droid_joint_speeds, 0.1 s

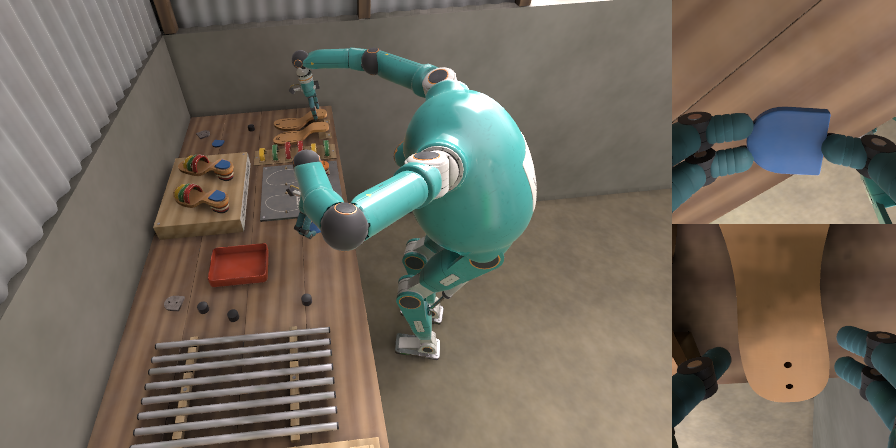R joints 96 63 -71 44 -90 95 -107, 602 -460 61, -16 -6 -99, 32 -95 0, 71, tips 0 -45 145, 12 43 147, -12 43 147. L joints 105 94 -79 133 -81 80 -47, 375 272 110, -2 0 -100, -34 -94 1, 40, tips 0 31 130, 12 -26 130, -12 -26 131. Torso joints 403. Base. Camera 74 1050 956, 21 -68 -71, -97 -25 -4

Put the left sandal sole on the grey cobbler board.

[-0.03, -0.01, 0.00, -0.02, 0.00, -0.03, -0.02, 0.49, 0.000, 0.021, 0.000, 0.000, -0.013, 0.000, 0.000, -0.013, 0.000, 0.00, 0.00, 0.00, 0.00, 0.00, 0.00, 0.00, 0.80, 0.000, 0.000, 0.000, 0.000, 0.000, 0.000, 0.000, 0.000, 0.000, 0.000, 0.000, 0.000, 0.00]
